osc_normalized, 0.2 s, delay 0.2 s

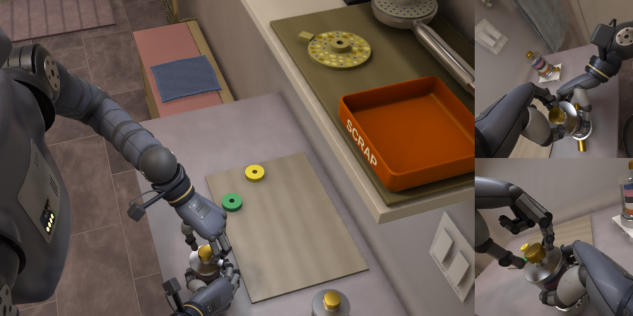R 354 111 81, -15 90 -42, 99 16 0, 59, tips 15 8 124, 21 81 125, 5 83 125, -12 84 121, -27 81 110. L 351 107 154, -1 0 -100, -81 59 1, 36, tips 15 -21 124, 23 -72 125, 6 -72 125, -10 -40 64, -22 -39 59. Camera 379 -590 1140, 5 70 -72, 100 -9 -2

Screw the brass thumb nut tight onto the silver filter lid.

[0.000, 0.000, 0.000, 0.000, 0.000, 0.000, 0.08, 0.000, 0.000, 0.000, 0.000, 0.000, 0.000, 0.000, 0.000, 0.000, 0.000, 0.000, 0.000, 0.000, 0.000, 0.000, 0.003, 0.004, 0.004, -0.002, -0.003, 0.676, 0.25, 0.000, 0.000, 0.000, 0.000, 0.000, 0.000, 0.000, 0.000, 0.000, 0.000, 0.000, 0.000, 0.000, 0.000, 0.000]
